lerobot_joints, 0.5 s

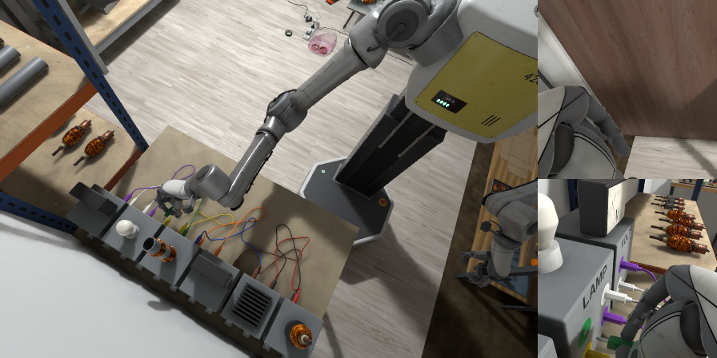R joints 16 29 -3 77 -12 -73 108, 648 -586 874, 46 -2 -89, -4 -100 0, 0, tips 18 40 122, 20 61 123, 7 49 68, -11 46 60. L joints -28 45 -33 133 -19 -67 91, 328 330 848, 12 -17 -98, -82 -57 0, 13, tips 16 -30 122, 18 -71 124, 7 -47 80, -11 -43 71. Torso joints 841. Base. Camera 739 -255 1720, -38 -13 -92, -48 87 8
{"right_j1.pos": 16.3, "right_j2.pos": 28.7, "right_j3.pos": -2.6, "right_j4.pos": 77.2, "right_j5.pos": -11.5, "right_j6.pos": -72.7, "right_j7.pos": 107.8, "right_grip.pos": 0, "right_thumb_x.pos": 17.9, "right_thumb_y.pos": 40.1, "right_thumb_z.pos": 122.1, "right_index_x.pos": 20.4, "right_index_y.pos": 61.1, "right_index_z.pos": 123.2, "right_middle_x.pos": 6.6, "right_middle_y.pos": 48.7, "right_middle_z.pos": 67.7, "right_ring_x.pos": -10.7, "right_ring_y.pos": 46.4, "right_ring_z.pos": 60.1, "left_j1.pos": -28.2, "left_j2.pos": 45.5, "left_j3.pos": -33.1, "left_j4.pos": 133.2, "left_j5.pos": -18.7, "left_j6.pos": -67.0, "left_j7.pos": 91.4, "left_grip.pos": 13, "left_thumb_x.pos": 16.3, "left_thumb_y.pos": -29.9, "left_thumb_z.pos": 122.1, "left_index_x.pos": 17.7, "left_index_y.pos": -71.5, "left_index_z.pos": 123.7, "left_middle_x.pos": 7.0, "left_middle_y.pos": -46.6, "left_middle_z.pos": 80.0, "left_ring_x.pos": -10.9, "left_ring_y.pos": -43.3, "left_ring_z.pos": 71.3, "t1.pos": 841.1, "forward.pos": 0.0, "left.pos": 0.0, "turn_left.pos": 0.0}

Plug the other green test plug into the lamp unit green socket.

{"right_j1.pos": 19.3, "right_j2.pos": 29.3, "right_j3.pos": -3.3, "right_j4.pos": 74.2, "right_j5.pos": -9.6, "right_j6.pos": -74.5, "right_j7.pos": 104.8, "right_grip.pos": 0, "right_thumb_x.pos": 19.7, "right_thumb_y.pos": 61.5, "right_thumb_z.pos": 112.4, "right_index_x.pos": 22.9, "right_index_y.pos": 40.9, "right_index_z.pos": 110.8, "right_middle_x.pos": 6.6, "right_middle_y.pos": 47.9, "right_middle_z.pos": 68.3, "right_ring_x.pos": -10.7, "right_ring_y.pos": 46.0, "right_ring_z.pos": 60.4, "left_j1.pos": -28.3, "left_j2.pos": 45.5, "left_j3.pos": -33.1, "left_j4.pos": 133.2, "left_j5.pos": -18.7, "left_j6.pos": -67.0, "left_j7.pos": 91.4, "left_grip.pos": 13, "left_thumb_x.pos": 16.5, "left_thumb_y.pos": -29.9, "left_thumb_z.pos": 122.1, "left_index_x.pos": 17.2, "left_index_y.pos": -71.9, "left_index_z.pos": 123.6, "left_middle_x.pos": 7.0, "left_middle_y.pos": -46.8, "left_middle_z.pos": 79.9, "left_ring_x.pos": -10.9, "left_ring_y.pos": -43.2, "left_ring_z.pos": 71.2, "t1.pos": 841.1, "forward.pos": 0.1, "left.pos": 0.0, "turn_left.pos": 0.0}
